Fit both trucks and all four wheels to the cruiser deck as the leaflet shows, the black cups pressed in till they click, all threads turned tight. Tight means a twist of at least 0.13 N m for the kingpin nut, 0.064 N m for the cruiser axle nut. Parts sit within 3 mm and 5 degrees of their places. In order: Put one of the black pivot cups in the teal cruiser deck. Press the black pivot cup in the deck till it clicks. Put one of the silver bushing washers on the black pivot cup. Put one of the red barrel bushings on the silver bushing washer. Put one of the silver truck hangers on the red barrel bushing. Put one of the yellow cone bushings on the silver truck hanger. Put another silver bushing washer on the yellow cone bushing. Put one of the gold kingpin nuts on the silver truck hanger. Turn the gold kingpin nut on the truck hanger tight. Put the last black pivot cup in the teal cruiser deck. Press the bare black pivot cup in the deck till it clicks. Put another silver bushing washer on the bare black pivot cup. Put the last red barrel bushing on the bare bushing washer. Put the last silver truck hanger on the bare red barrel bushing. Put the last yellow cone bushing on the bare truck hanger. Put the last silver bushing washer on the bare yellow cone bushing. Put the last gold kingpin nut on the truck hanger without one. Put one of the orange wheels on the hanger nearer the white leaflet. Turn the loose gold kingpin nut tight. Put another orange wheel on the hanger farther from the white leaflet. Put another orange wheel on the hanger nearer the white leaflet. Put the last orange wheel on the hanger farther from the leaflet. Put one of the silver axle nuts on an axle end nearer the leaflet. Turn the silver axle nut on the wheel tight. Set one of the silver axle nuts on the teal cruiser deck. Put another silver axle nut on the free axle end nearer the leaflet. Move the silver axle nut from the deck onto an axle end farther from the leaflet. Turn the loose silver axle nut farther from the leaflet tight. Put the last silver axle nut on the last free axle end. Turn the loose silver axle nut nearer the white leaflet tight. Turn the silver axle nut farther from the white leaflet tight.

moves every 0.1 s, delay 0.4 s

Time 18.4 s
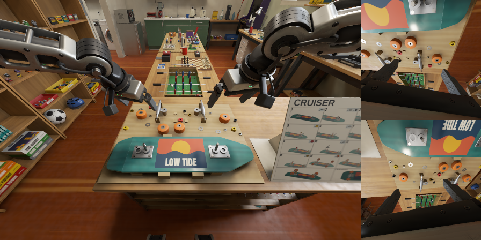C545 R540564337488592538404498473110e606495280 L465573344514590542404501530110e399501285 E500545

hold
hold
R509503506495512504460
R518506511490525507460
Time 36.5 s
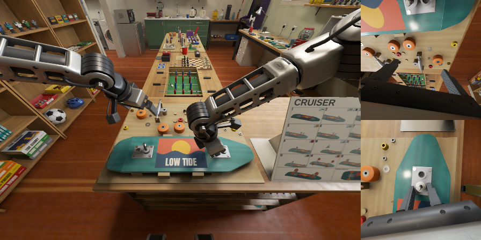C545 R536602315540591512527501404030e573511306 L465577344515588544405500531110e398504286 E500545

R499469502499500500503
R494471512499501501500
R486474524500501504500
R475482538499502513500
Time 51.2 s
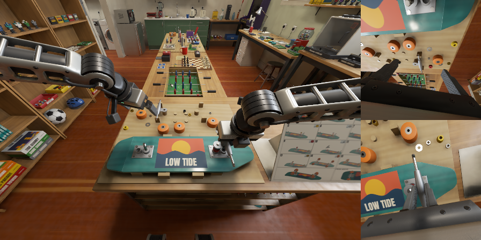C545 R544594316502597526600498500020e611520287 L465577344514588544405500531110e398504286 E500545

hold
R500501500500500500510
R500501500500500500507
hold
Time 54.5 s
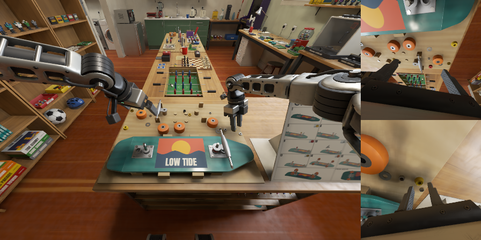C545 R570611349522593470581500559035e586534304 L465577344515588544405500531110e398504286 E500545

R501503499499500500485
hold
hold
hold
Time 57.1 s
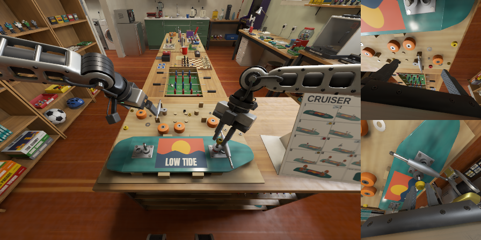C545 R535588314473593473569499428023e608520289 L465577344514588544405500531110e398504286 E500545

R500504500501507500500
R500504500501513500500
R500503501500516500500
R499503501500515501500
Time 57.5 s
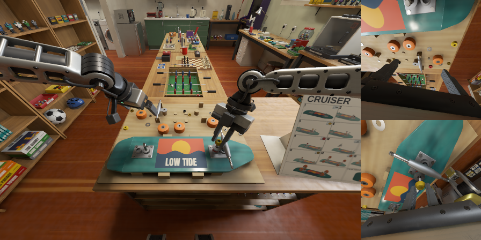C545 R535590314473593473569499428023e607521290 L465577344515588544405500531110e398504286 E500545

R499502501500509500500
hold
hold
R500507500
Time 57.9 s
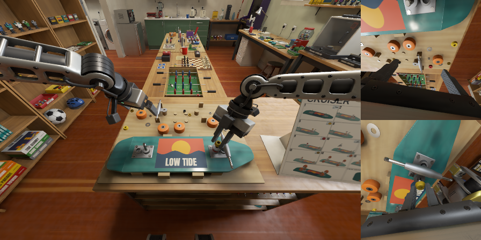C545 R535592314469593479557500418023e610521288 L465577344515588544405500531110e398504286 E500545

R500513500
R500512500
R500506500
hold
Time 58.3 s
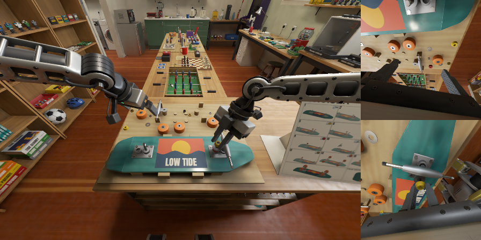C545 R535592315468593481550500413023e610522287 L465577344514588544405500531110e398504286 E500545

R500500500500500500510
R500500500500500500507
hold
hold
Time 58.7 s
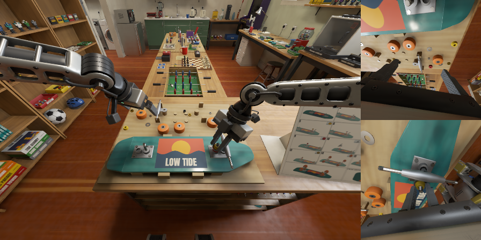C545 R535596314468593481550500413023e610523288 L465577344514588544405500531110e398504286 E500545

R500498500
R500485500
R501472502500500500504
R503468508501497500500
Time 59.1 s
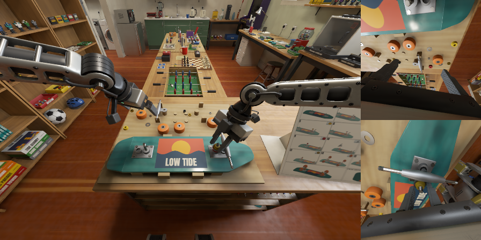C545 R535596314468593481550500413030e610523288 L465577344514588544405500531110e398504286 E500545

R507471518502492499500
R514483532505482497500e487492511
R518498544507472496500e479497519
R519517546507467495500e474505523
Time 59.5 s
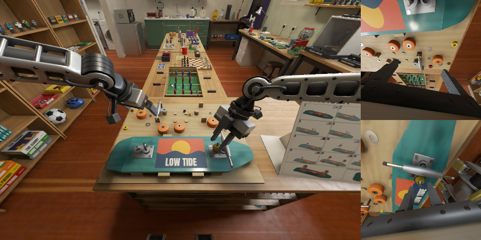C545 R535588315468593481550500414034e611519287 L465577344515588544405500531110e398504286 E500545

R518532542506466495500
R517543535505465495500
R514547528504467495500
R509541519503479497500
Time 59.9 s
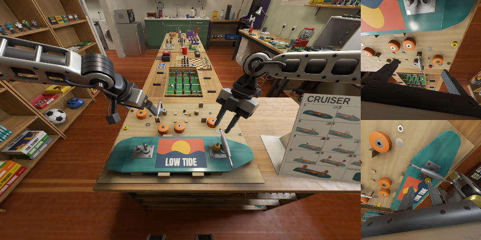C545 R540583328476595480570503429034e606518291 L465577344514588545405500531110e398504286 E500545

R505530511502492498500
R502516504
hold
R500501500
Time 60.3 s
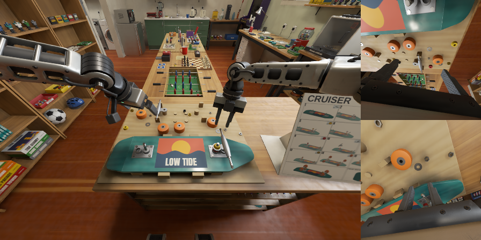C545 R547601344494598479597500476034e592527301 L465576344514588544405500531110e398503286 E500545

hold
hold
hold
R499507500
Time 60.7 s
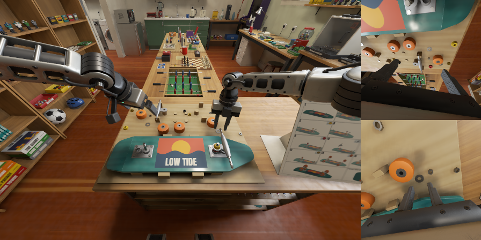C545 R548606346496598480598500479034e591529302 L465576344515588544405500531110e398503286 E500545

R499514500
R500516500
R500513500
R500509500
R500506500
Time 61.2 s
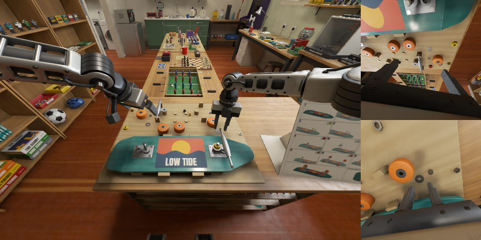C545 R548609346496598480598500479034e590531303 L465576344515588544405500531110e398504286 E500545

hold
hold
R500501500499500500487
hold
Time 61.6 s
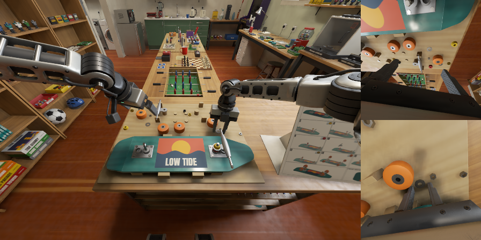C545 R548613346496598480598500479034e590533303 L465576344514588544405500531110e398504286 E500545

R500501500500500500500
hold
hold
hold
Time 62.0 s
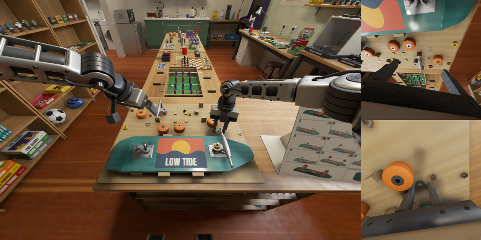C545 R548614346496598480598500479023e590533303 L465576344515588544405500531110e398503286 E500545

R500495500
R500488499
R498476497500501500500
R497466493500504500500
R495456488501512500500
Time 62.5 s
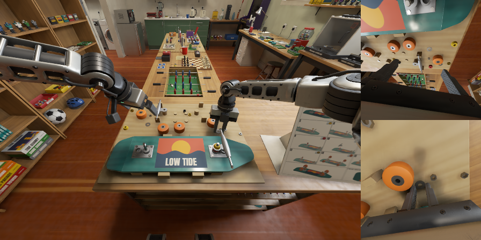C545 R548614346496598480598500479023e590533303 L465576344515588544405500531110e398504286 E500545

R493450483501519500500e518469487
R490449477500522499500
R488453472500523499500
R485462464500524500500
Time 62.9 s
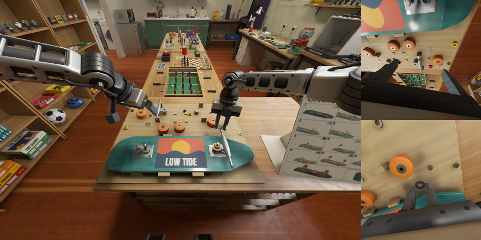C545 R547602344495598480597500474023e592528301 L465577344515588544405500531110e398503286 E500545

R483474458500524501500
R483499458499523501500
R485521462499521501500
R490529474499513500500
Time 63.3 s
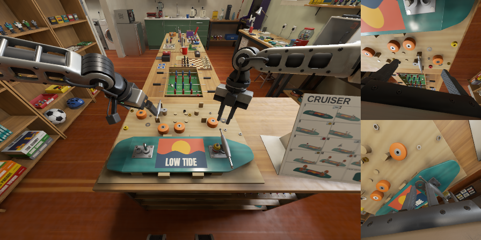C545 R543581333490598485583500444023e600516295 L465577344515588544405500531110e398504286 E500545

R495525486
R497515495
hold
hold
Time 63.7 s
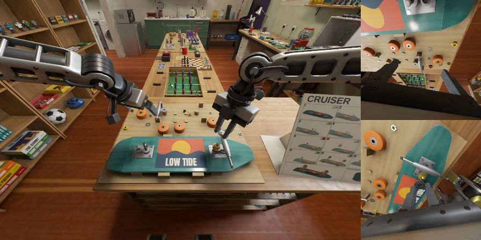C545 R536583316485598489561500421023e606513289 L465577344515588544405500531110e398504286 E500545

hold
R500506501
R499511501500502500500
R499510501500511500500e500499500
R499505502500520500500
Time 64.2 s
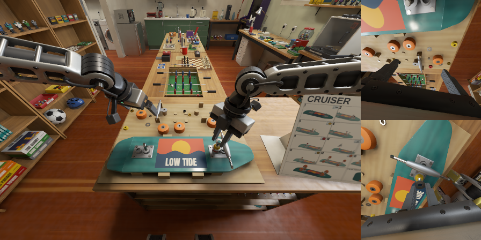C545 R535588314485598489560500420023e606515290 L465577344515588544405500531110e398504286 E500545

R499503502500524500500
R500503501500524501500
R500502501500515501500
R500500500500505500500
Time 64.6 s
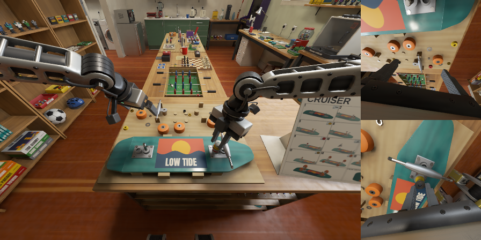C545 R535592314484598489554500416023e606516291 L465577344514588544405500531110e398504286 E500545

hold
R500500500
hold
R500503500
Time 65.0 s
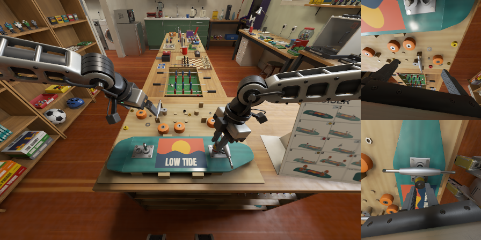C545 R534593315481598495526500403023e607516289 L465577344514588544405500531110e398504286 E500545

R500505500
R500504500
R500503500
hold
R500500500500500500507
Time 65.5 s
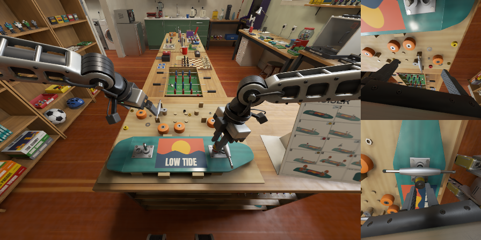C545 R534593315481598495526500403023e607516289 L465577344514588544405500531110e398504286 E500545

hold
R500498500
R500490500
R500483500500500500492
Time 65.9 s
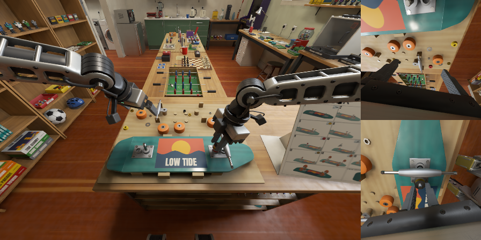C545 R534594315481598495526500403023e607516290 L465577344514588544405500531110e398504286 E500545

R500487500
R500495500
hold
R499499503500501500500
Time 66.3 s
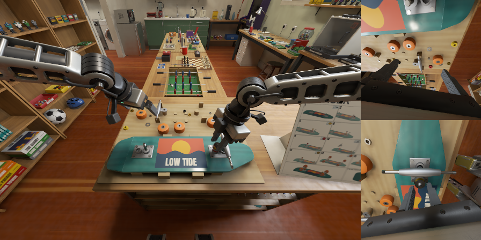C545 R534593315481598495526500403030e607516289 L465577344514588544405500531110e398504286 E500545

R495494516500503500500
R490489532501507501500
R485493547501513503500
R482500558501517504500e474501520
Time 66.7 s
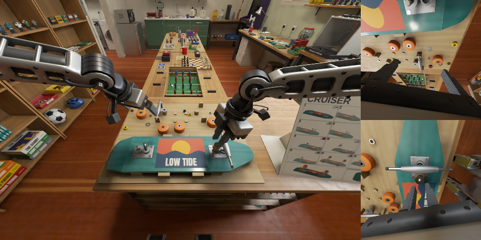C545 R534589315481598495526500403022e608514289 L465577344514588544405500531110e398504286 E500545

R480507562501519505500e469507523
R480512562502520505500
R481518561502520506500
R482523560501520506500
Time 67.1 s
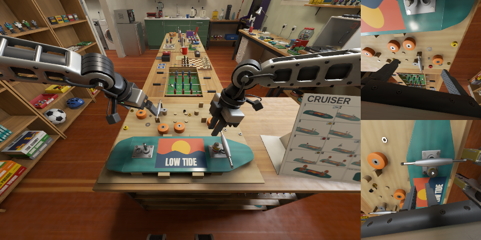C545 R530586328479598498515501401022e602514293 L465577344514588544405500531110e398504286 E500545

R482528557501520506500
R483531552501519506500
R488529540501513505500
R493524525501507503500
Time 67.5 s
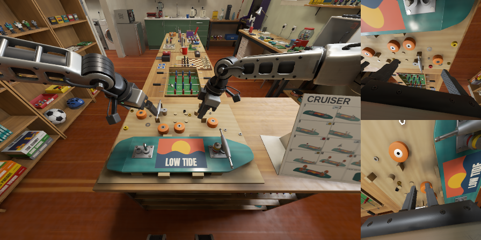C545 R522591354472596506486502401022e588520303 L465577344514588544405500531110e398504286 E500545

R497513512
R499504504
hold
hold
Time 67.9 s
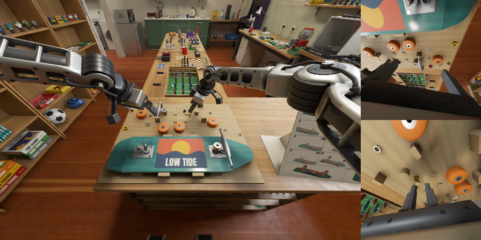C545 R515603376467593514461500408022e571533309 L465577344514588544405500531110e398504286 E500545

R498507500500498500500
R496513499500497500500
R497516499
R499515500
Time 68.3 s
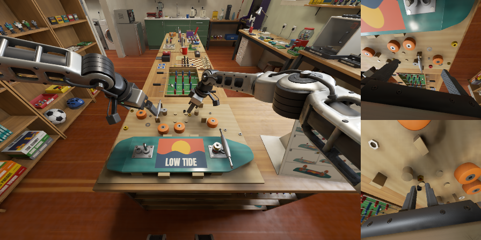C545 R514606379466593515459500409022e567537309 L465577344514588544405500531110e398504286 E500545

R500511500
R500506500
R500502500
hold
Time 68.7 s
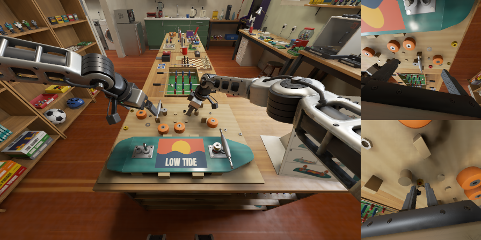C545 R513612379466593514461500408022e565540309 L465577344515588544405500531110e398504286 E500545

R500501500500500500477
hold
hold
hold
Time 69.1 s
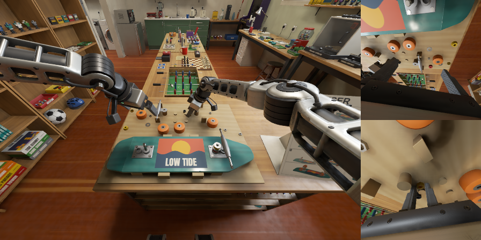C545 R513614379465593515461500408022e563542309 L465577344514588544405500531110e398504286 E500545

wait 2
R500496500
R501489498500499500500
R504478489500495499500
R508471475500491498500
R513467461499484498500
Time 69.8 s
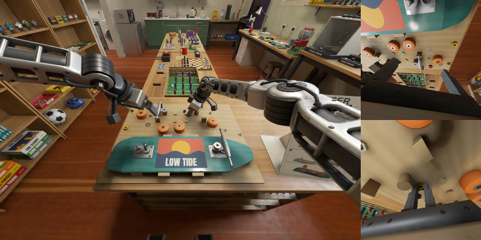C545 R513614378465593514462500408016e563542309 L465577344515588544405500531110e398504286 E500545

R517467450499477498500
R519469444499474499500
R520472440498474499500
R521477438498473499500
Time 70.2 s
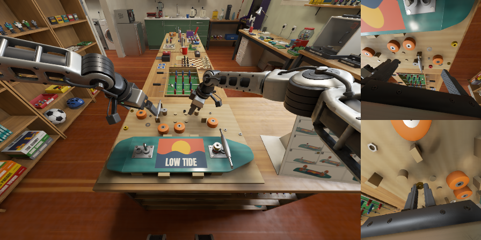C545 R516604371466593512471501404016e572534309 L465577344515588544405500531110e398504286 E500545

R521481437499473500500
R521487437499473502500e534491474
R521493439498475502500e531496474
R517500451498482502500
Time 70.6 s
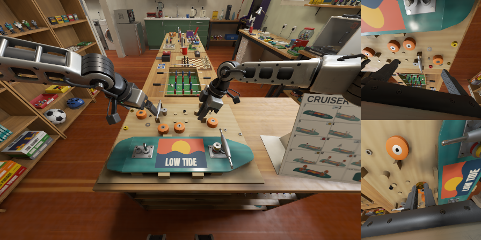C545 R524591347466594498508501400016e592524301 L465577344515588544405500531110e398504286 E500545

R511505467499490501500
R505506483
hold
R500500499
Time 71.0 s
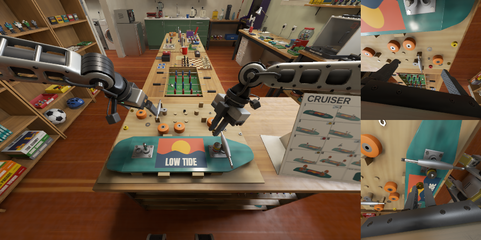C545 R533586319467593484545501411016e610521288 L465577344515588545405500531110e398504286 E500545

hold
R500501500
R500506501
R500510501500501500500
R499509501500507500500
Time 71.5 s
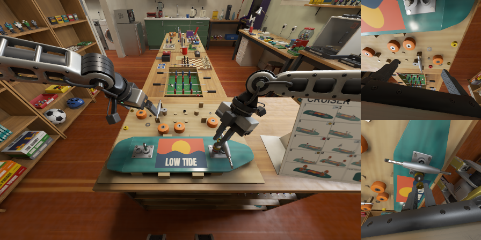C545 R535588314468593482548500412016e612522286 L465577344515588544405500531110e398504286 E500545

R499505501500513500500
R500504501500516500500
R500503501500515500500
R500502501500509500500
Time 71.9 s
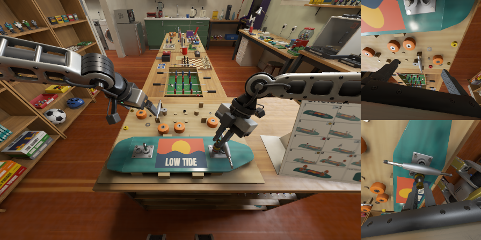C545 R535590314468593482548500412016e612523286 L465577344515588544405500531110e398504286 E500545

hold
R500501500
hold
R500501500500502500500
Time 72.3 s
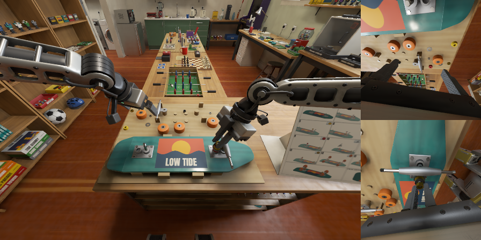C545 R534592315465593489528500404016e614523284 L465577344515588544405500531110e398504286 E500545

R500501501500512500500
R500501502500522500500
R500501502500526500500
R500501502500525500510e503495495
R500501501500516500500
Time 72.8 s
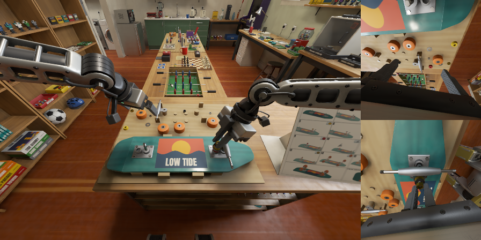C545 R534592315464593491524500403016e614523284 L465577344515588544405500531110e398504286 E500545

R500500500500506500500
hold
R500499500
R500496500
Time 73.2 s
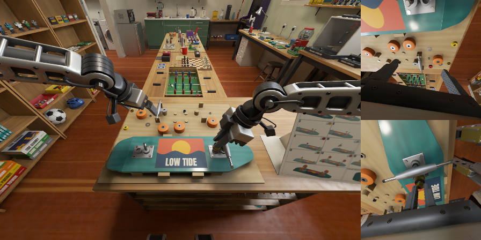C545 R534592316464593505486500401026e616521281 L465577344514588544405500531110e398504286 E500545

R500493500501497500500
R500495500506483498500
R500499500512468496500
R500500500514461495500
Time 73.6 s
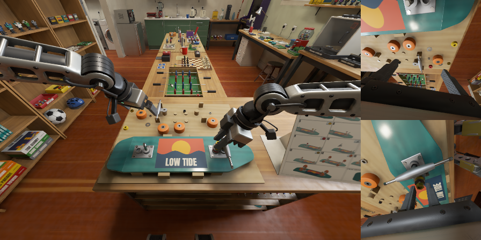C545 R534592316464593506484500401026e616521281 L465577344514588544405500531110e398504286 E500545

R500500499514459494500e497496504
R500500500514459494500
R501500501514459495500
R501500502513458495500
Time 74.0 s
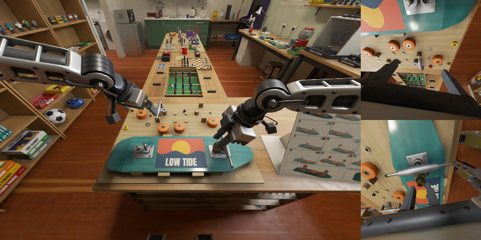C545 R534590316466594506516512402026e616521281 L465577344515588544405500531110e398504286 E500545

R500500501512458495500e495496505
R499500501512458495500
R499500501512458496500
R499500501511458496500
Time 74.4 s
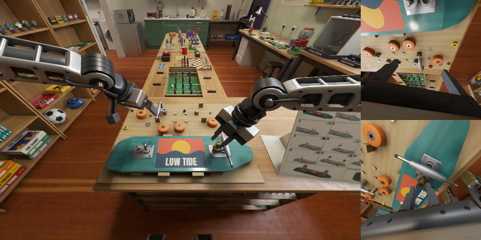C545 R535590315470595505565524428026e615520283 L465577344514588544405500531110e398504286 E500545

R499500500510458496500
R500500500510458496500
R500500499509458496500e495497504
R500500499508457495500
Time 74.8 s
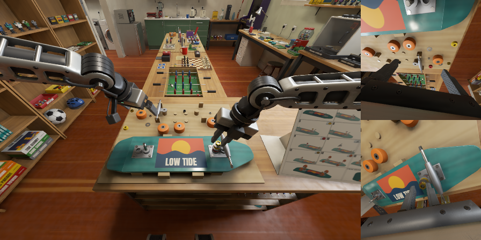C545 R535590316475597504596525493026e612520285 L465577344514588544405500531110e398504286 E500545

R500500500508457495500
R501501500508457496500
R501500500507457496500e497498503
R501500500507457496500
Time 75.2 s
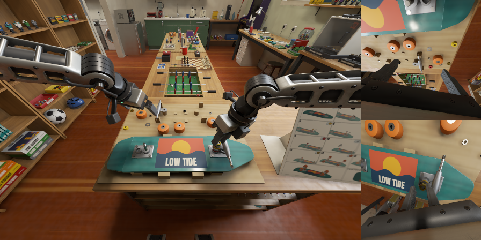C545 R535590315479598503586517548026e611519286 L465577344514588544405500531110e398504286 E500545

R500500500506457496500
R500500500505457496500
R500500500505457496500e496497504
R501500500505457496500
